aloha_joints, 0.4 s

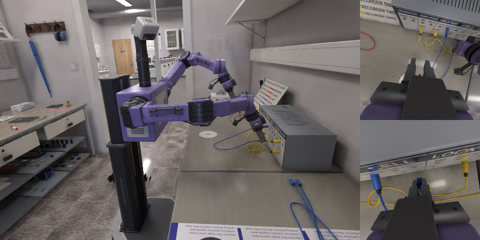R joints 96 17 79 77 -80 -83 87, 642 -37 63, 42 0 -91, 1 -100 0, 11. L joints 146 37 52 111 -50 -78 85, 519 142 223, 42 0 -91, 1 -100 0, 23. Torso joints 628. Base. Camera 397 -1003 486, -16 94 -31, 99 15 -6
[2.545, 0.642, 0.914, 1.934, -0.866, -1.364, 1.478, 0.25, 1.682, 0.303, 1.381, 1.339, -1.404, -1.453, 1.516, 0.12, 0.628, 0.000, 0.000, 0.000]

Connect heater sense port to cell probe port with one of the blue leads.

[2.545, 0.642, 0.914, 1.934, -0.866, -1.364, 1.478, 0.25, 1.676, 0.277, 1.382, 1.278, -1.397, -1.444, 1.487, 0.00, 0.628, 0.000, 0.000, 0.000]
